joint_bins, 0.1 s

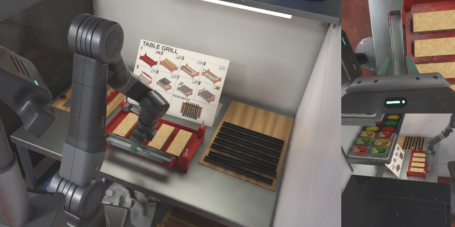R joints 18 26 109 25 49 -111, 389 -94 87, 8 31 -95, 97 -25 0, 42. Torso joints 470. Base. Camera -506 -308 982, 78 8 -62, 15 -99 6

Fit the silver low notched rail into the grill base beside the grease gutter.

131 122 126 125 136 130 98 128 128 128 128
